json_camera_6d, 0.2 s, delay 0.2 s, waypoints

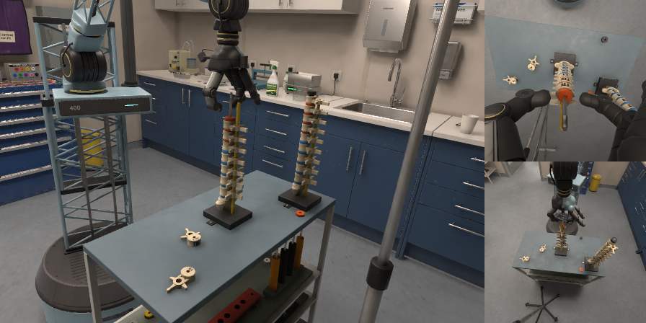R -47 -155 948, -5 93 37, 59 -27 76, 45, tips 0 -36 158, 30 124 157, 0 33 160, -30 122 159. Camera 557, 6 -93 -36
{"arm": {"position": [-0.047, -0.155, 0.948], "rotation": [-0.805, -0.254, 0.536, 0.591, -0.271, 0.759], "gripper": 0.045, "thumb": [0.000, -0.036, 0.158], "index": [0.030, 0.124, 0.157], "middle": [0.000, 0.033, 0.160], "ring": [-0.030, 0.122, 0.159]}}

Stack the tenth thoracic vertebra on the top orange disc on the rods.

{"arm": {"position": [-0.089, -0.221, 0.945], "rotation": [-0.470, -0.295, 0.832, 0.882, -0.138, 0.450], "gripper": 0.046, "thumb": [0.000, -0.036, 0.158], "index": [0.030, 0.124, 0.156], "middle": [0.000, 0.033, 0.160], "ring": [-0.030, 0.126, 0.156]}}
